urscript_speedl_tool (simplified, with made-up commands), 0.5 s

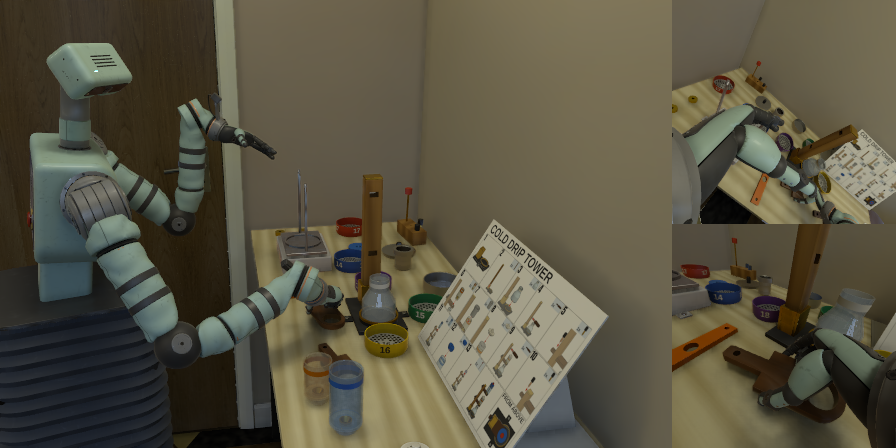R -29 739 1409, -23 82 53, 92 0 39, 38, tips 13 4 104, 13 73 105, 5 37 55. L -197 404 1644, 61 25 -75, -64 -40 -66, 81, tips 13 10 103, 18 -89 104, 3 -90 105. Base. Camera 1570, 0 35 94, 100 0 0

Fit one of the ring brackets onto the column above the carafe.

right: speedl(in_tool([0.066, 0.072, -0.177, -0.05, -0.09, 0.10]), a=5)
right: rq_move(181)
right: set_thumb([0.000, 0.000, 0.000])
right: set_index([0.000, 0.000, 0.000])
right: set_middle([0.000, 0.002, -0.003])
left: speedl(in_tool([0.000, 0.000, 0.000, 0.00, 0.00, 0.00]), a=5)
left: rq_move(0)
left: set_thumb([0.000, 0.000, 0.000])
left: set_index([0.000, 0.000, 0.000])
left: set_middle([0.000, 0.000, 0.000])
set_base([0.000, 0.000, 0.000])
